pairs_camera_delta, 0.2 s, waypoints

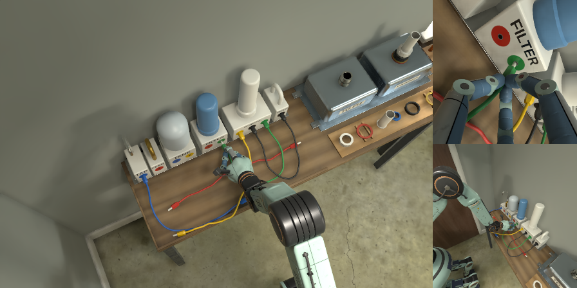R 39 31 1439, -37 -52 77, 67 -73 -18, 2, tips 0 -8 146, 7 4 144, -9 7 147. Base. Camera 1414, -1 -36 -93

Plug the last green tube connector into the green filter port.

position x=-3 y=-4 z=+1 grip=-2 thumb thumb_x=+0 thumb_y=+4 thumb_z=-2 index index_x=-1 index_y=-1 index_z=-1 middle middle_x=+7 middle_y=-6 middle_z=-4 | base forward=+0 left=+0 turn_left=+0.0
